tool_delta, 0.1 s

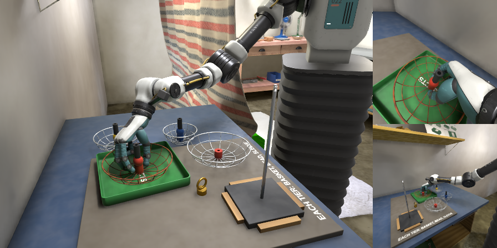R -141 389 611, 23 93 -29, -80 0 -61, 31, tips 15 24 124, 23 70 125, 6 70 125, -10 41 65, -22 39 57. Base. Camera 1290, -1 40 92, 100 2 0

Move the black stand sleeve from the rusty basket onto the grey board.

R501500498500500500501t500499500i501500500m500500500r500500501l501500502 B500500500
